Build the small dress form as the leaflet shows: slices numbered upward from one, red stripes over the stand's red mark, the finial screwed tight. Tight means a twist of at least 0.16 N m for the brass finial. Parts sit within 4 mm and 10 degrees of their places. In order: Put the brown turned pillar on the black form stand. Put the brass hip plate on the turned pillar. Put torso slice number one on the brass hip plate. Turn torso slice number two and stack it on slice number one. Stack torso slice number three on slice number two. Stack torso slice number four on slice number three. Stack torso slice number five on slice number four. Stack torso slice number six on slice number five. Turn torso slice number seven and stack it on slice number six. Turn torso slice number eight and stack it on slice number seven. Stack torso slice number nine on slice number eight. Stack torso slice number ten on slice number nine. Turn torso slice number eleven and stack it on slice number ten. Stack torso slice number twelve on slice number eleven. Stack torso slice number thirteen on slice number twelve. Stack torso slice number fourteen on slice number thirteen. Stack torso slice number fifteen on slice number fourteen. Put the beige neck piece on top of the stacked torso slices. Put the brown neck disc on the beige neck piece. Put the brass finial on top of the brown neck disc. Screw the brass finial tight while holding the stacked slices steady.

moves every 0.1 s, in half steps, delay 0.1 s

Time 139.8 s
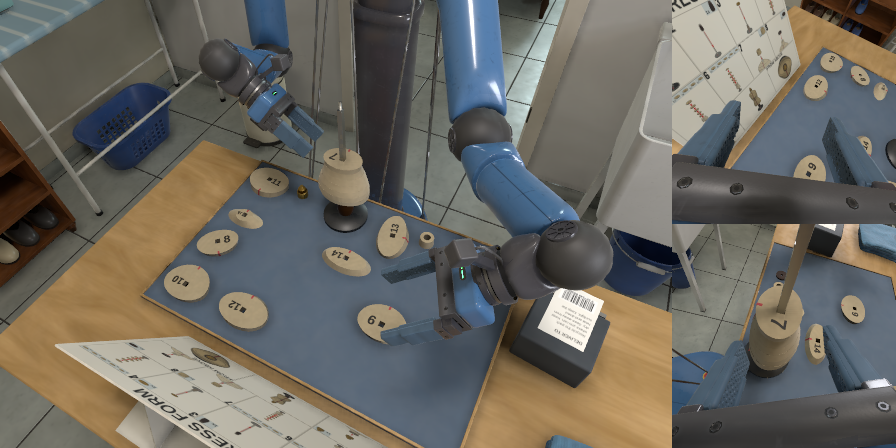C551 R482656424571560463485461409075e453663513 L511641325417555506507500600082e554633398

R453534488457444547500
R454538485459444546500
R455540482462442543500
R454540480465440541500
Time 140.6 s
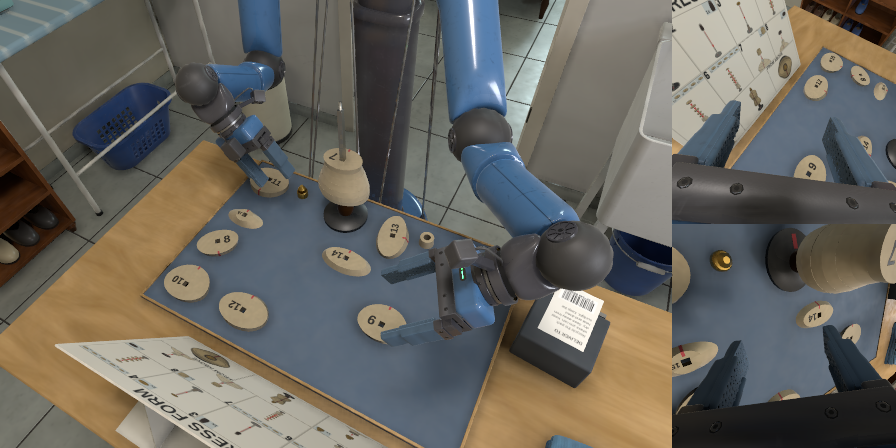C551 R462673417551582476579444475075e450661500 L511641325417555506507500600082e554633398

R454538480476432534500
R457536482479430533500
R455536482481430532500
R455534482483428531500
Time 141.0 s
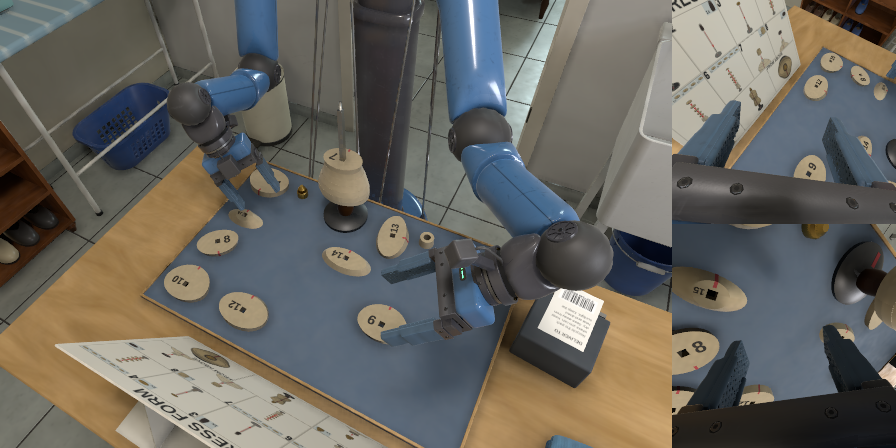C551 R452682412539591484590466528075e448659493 L511641325417555506507500600082e554633398

R455532482487426530500
R457526482489424529500
R456522480490422528500
R454520480494420527500
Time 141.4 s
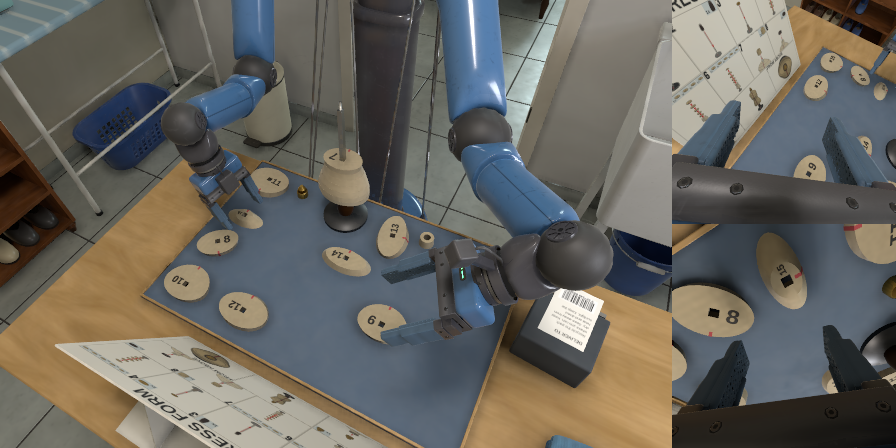C551 R442689408525596492564490576075e446657486 L511641325417555506507500600082e554633398

R454516480496420526500
R456512480497420523500
R459508481499424522500
R469508483499442518500
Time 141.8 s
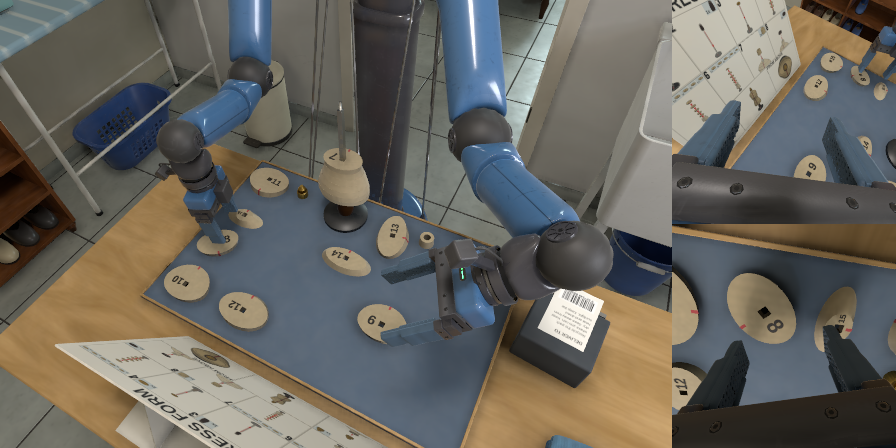C551 R432693404509600499510500600075e445654479 L511641325417555506507500600082e554633398

R480510489500462511500
R491506495500480504500
R497502499499494503500
hold
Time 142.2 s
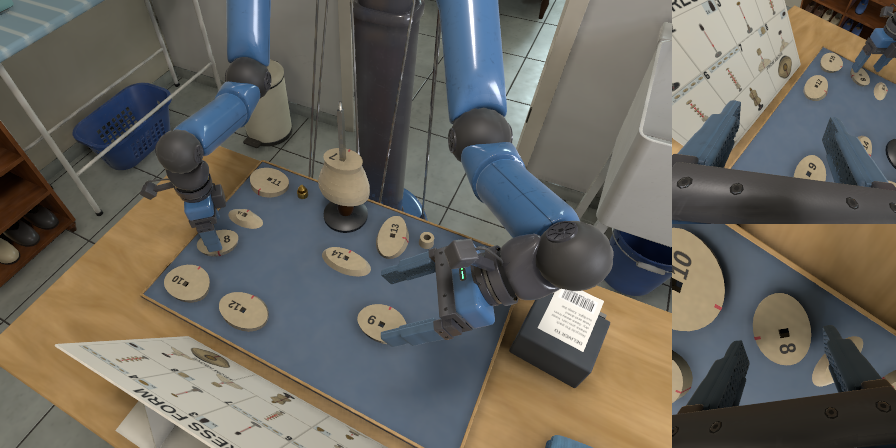C551 R427695401500600501478499598075e445652477 L511641325417555506507500600082e554633398

hold
R503520501
R504542498
R502546499
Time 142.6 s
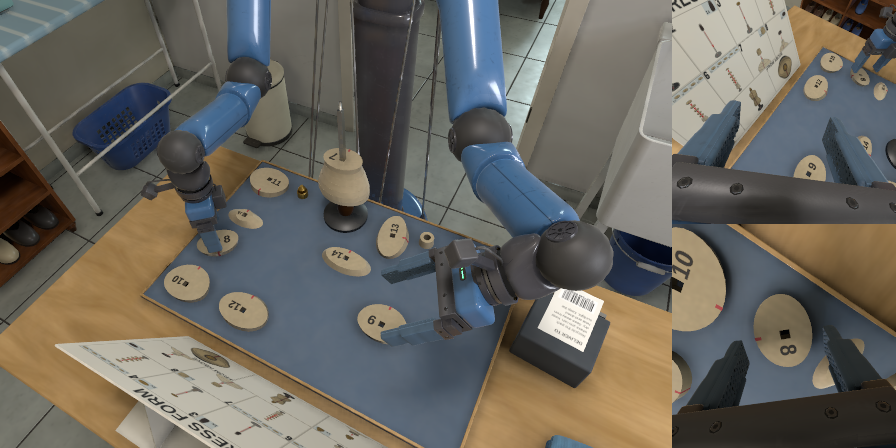C551 R427696401499600500478499597075e445653477 L511641325417555506507500600082e554633398

R500536500
R500520500
hold
hold
